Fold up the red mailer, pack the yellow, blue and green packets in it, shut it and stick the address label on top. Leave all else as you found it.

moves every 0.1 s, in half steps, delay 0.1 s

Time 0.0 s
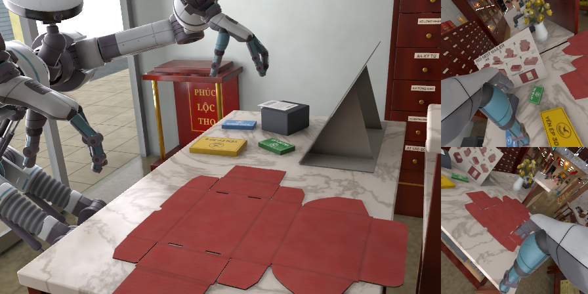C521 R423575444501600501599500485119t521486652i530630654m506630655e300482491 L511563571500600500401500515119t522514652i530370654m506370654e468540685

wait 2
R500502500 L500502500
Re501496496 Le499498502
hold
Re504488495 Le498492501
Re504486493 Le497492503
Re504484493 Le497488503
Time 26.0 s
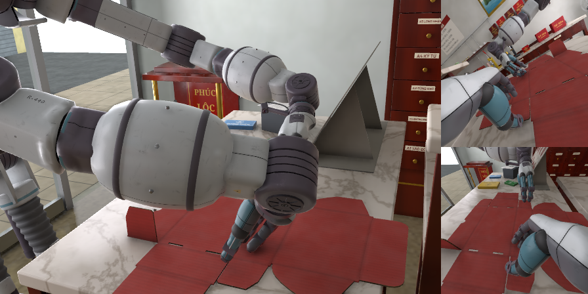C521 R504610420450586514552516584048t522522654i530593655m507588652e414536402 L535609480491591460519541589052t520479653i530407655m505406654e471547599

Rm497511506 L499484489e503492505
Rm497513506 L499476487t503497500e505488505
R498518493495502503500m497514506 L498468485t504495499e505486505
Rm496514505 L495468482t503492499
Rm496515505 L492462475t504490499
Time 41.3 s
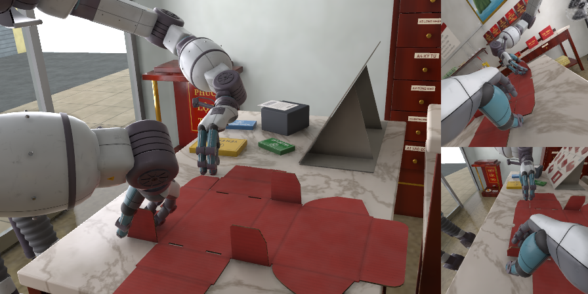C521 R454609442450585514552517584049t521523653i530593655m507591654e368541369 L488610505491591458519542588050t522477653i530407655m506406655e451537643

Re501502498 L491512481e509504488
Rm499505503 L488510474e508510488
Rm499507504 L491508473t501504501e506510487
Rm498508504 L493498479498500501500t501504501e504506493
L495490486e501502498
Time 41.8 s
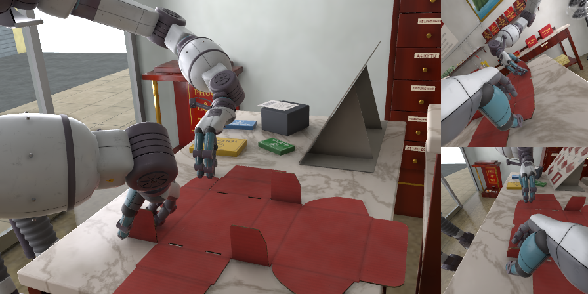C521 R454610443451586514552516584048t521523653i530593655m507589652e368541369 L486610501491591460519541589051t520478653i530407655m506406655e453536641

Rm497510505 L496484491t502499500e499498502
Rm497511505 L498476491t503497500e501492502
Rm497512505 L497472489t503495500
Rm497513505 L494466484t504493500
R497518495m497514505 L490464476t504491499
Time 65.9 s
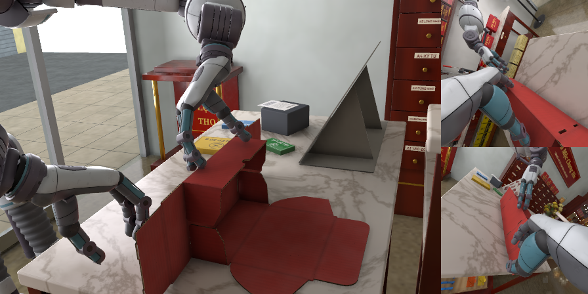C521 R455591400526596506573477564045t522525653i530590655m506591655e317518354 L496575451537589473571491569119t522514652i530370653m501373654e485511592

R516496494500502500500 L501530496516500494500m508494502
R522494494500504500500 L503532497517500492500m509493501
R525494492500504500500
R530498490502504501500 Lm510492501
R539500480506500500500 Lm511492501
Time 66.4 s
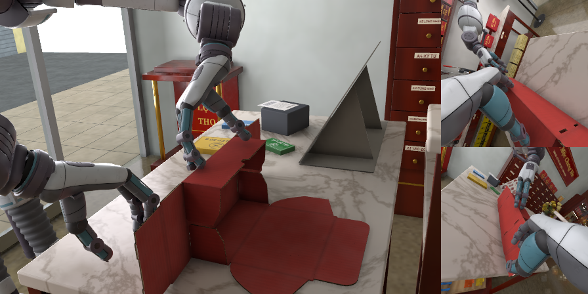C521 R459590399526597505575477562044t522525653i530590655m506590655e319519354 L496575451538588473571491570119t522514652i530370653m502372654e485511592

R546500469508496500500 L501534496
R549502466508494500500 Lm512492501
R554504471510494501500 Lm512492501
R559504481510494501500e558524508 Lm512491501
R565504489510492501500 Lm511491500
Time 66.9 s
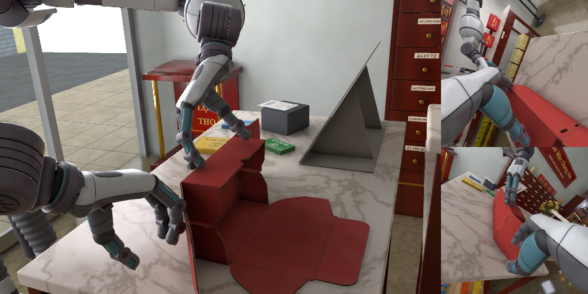C521 R471590393525596514572472563044t522525653i530590655m506590655e329525355 L496575451538588472571492570119t522514652i530370653m506371655e485511592

R569504492510492501500
R566506495510492503500m500501500 Lm509491500
R558506499510490503500
R555508505507490504500 Lm508492500
R552510508507490506500m499501499 L501538496519500493500
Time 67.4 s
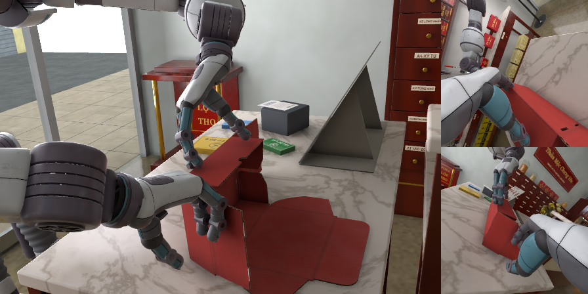C521 R487591394522594526566467567045t521525653i530590655m506591655e347533360 L496575451537588472571492570119t522514652i530370653m508369654e485511592

R546506506505492505500 Lm507493500
R527506501503496503500e533498509
Rm500501500 Lm506494501
hold
Lm505495501
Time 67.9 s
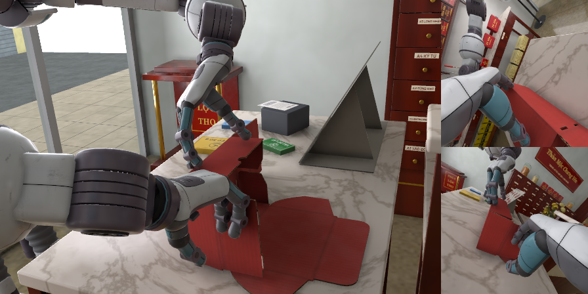C521 R493591396518594530564466569045t521525653i530590655m505591654e359535364 L496575451537589472571492570119t521514652i530370653m508368654e485511592

Rm501500501
hold
R508508494 Lm505494501
Lm504495501
hold
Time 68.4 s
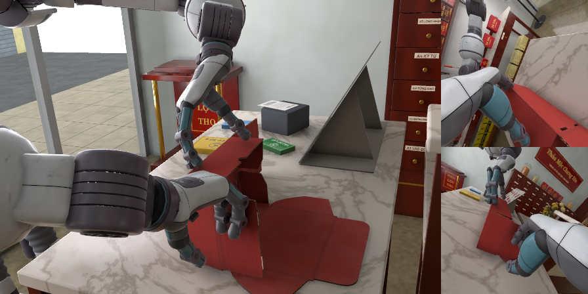C521 R494591396518594530564466569045t521525653i530590655m506591655e359536364 L496575451537589472571492570119t521514652i530370653m507369654e485511592

hold
hold
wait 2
R519510505501496504500m500499500
R536514514502490509500
R544516520503488511500
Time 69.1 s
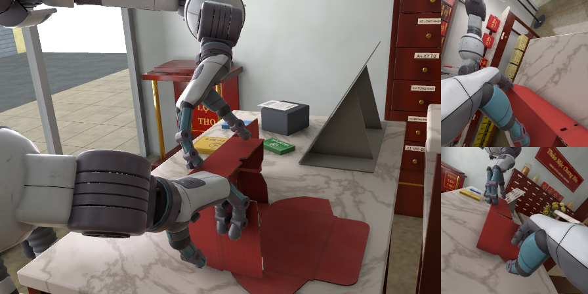C521 R495592397517594530564466570045t521525653i530590655m506591655e362536365 L496575451537589473571491570119t521514652i530370653m505370655e485511592

R544516520503488511500m499500500
R539518523501486513500
R535522524498484516500m499501500
R534522526495482517500m500501500 Lm507494501
R532524527495482517500i500502500
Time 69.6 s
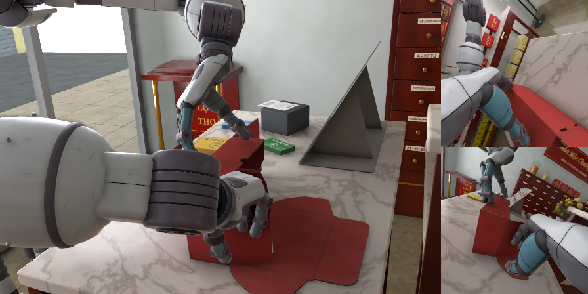C521 R504595404502594533557472577044t521525653i530589654m505590655e381537374 L496575451537589473571491570119t521514652i530370653m505370655e485511592

R524520525496486515500i500503500e563484534
R513516522496490515500i500504500
R505514520496492514500
R503512519494494513500i500504501
R500514516494494513500
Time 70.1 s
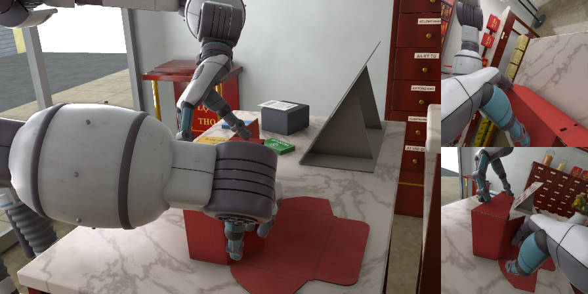C521 R507599411485594529551482584045t521525653i530590654m505591655e397534384 L496575451537589473571492570119t521514652i530370653m505370654e485511592

R498514516496492514500 Lm508494500
R496516515496490514500
R496514514494492513500
R495512511497494512500
R494510507497494510500
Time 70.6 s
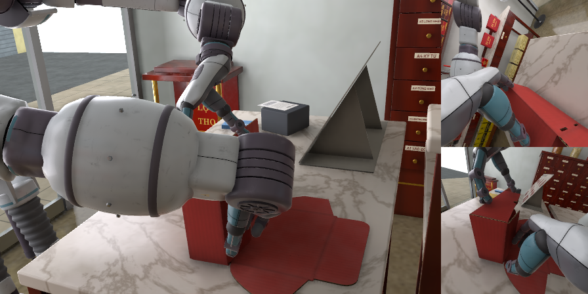C521 R505601415473593523546492588046t521525653i529592655m505591655e404533389 L496575451537589473571491570119t521514652i530370653m506369654e485511592

R492512506497494510500
R493512504497494510500i501501500 Lm506495502
R493510502499496510500
R492508500499496510500i501500500
R490506499499496510500
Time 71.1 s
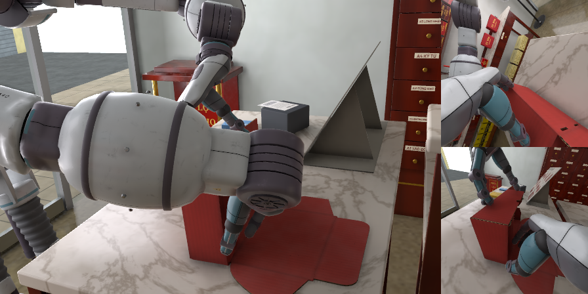C521 R503602417464591520543497590046t521525653i529592655m505591655e407532392 L496575451537589473571492569119t521514652i530370653m507369654e485511592

R488506499500498508500i501499500
R485506500502498509500 Lm505496501
R485506500504498509500
R487506503504498509500i501498500
R485506502506500510500
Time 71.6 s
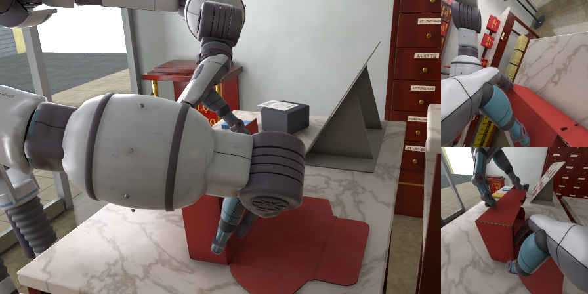C521 R499602418457588520542500591046t521525653i530592655m505591655e408532393 L496575451537589472572492569119t521514652i530370653m507369654e485511592

R481512503507500512500
R476516504508498517500 Lm504496501
R476518506509498519500i501499499
R476520506509500519500
R478518506508500517500
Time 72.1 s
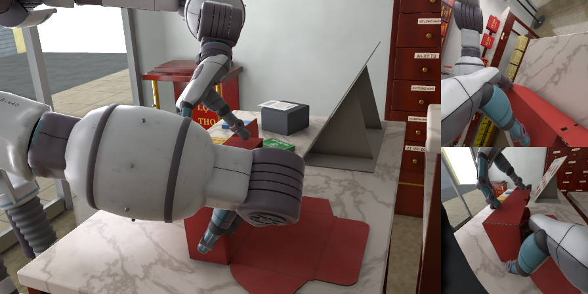C521 R493604420446581525542500591045t521525653i530591655m505591655e409535395 L496575451537589473572492569119t521514652i530370653m506369654e485511592

R480516505508500517500e507508512 Lm505496502
R487512501i500498500
hold
Ri499498501
Lm506495501
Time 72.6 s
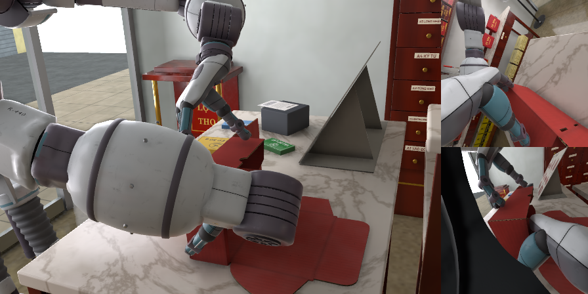C521 R488605422438573528542500591045t521525653i531590654m505591655e409537397 L496575451537589473571491570119t521514652i530370653m505370655e485511592

hold
Lm507495500
hold
Ri500499500
Rt500502500i500498500m500497500
Rt500505500m500495500
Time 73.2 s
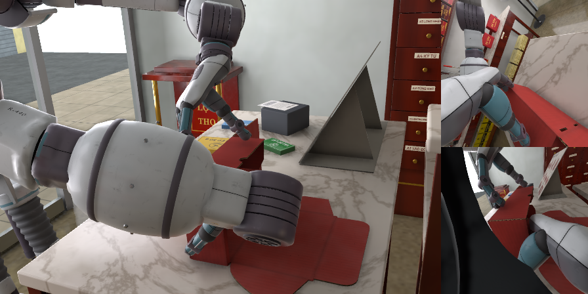C521 R488606422438573528542500591045t521525653i530590655m505591655e409537397 L496575451537589473571491570119t521514652i530370653m505370654e485511592

Rm500495500 Lm508496501
Rt500504500m500495500
Rt500504500m500495500
Rt500504500m500495500
Rt500504500m500499500
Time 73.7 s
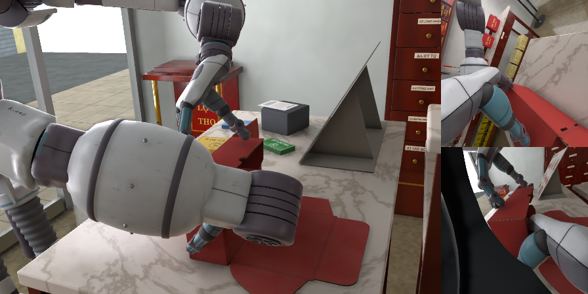C521 R488606422438573528542500591035t522531653i530590655m505584655e409537397 L496575451537589473571491570119t521514652i530370653m506369654e485511592

Rt500504500
Rt500504500 Lm507496502
Rt499504500
Rt499504500
Rt500504500
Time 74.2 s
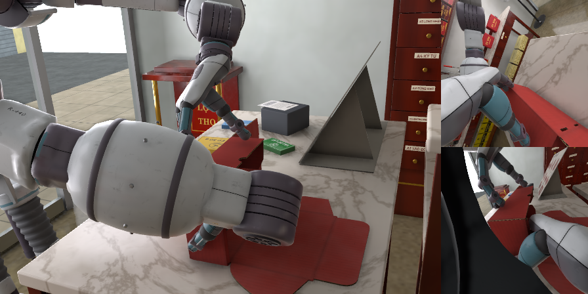C521 R488606422438573528542500591029t521537653i530589655m505584655e409537397 L496575451537589473571491570119t521514652i530370653m506370655e485511592

R504506495t500504500
Rt500504500
Rt501506498i500493499m501496499
Rt502518494i500485496m501492497 Lm506496501
Rt503529488i500477493m501488495
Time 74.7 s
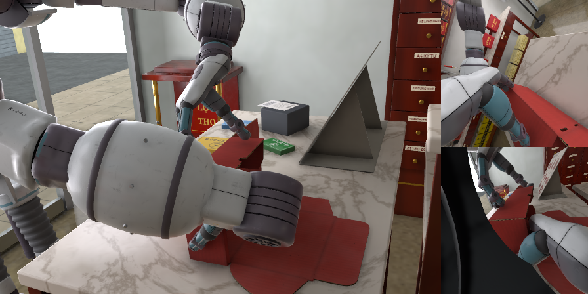C521 R488606422438573528542500591023t522541653i530587655m506583655e409537397 L496575451537589473571492570119t521514652i530370653m506370655e485511592

Rt503529487m500490496
Rt503528488i499489497m500493498
Ri499494499 Lm506494500
R509500505
R508502502t503527489i500492498m500494499 Lm506493500
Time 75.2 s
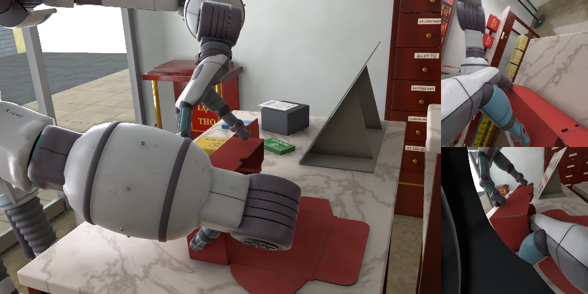C521 R487606421438573528542500591004t522549651i529573652m506574652e409537396 L496575451537589473571491570119t521514652i530370653m506370654e485511592

Rt503528488m500493498
Ri500491497
Ri500490497m500492497
R508502502
Ri500491497
hold
R506504500
hold
Rm501491496 Lm506494502
R506504500
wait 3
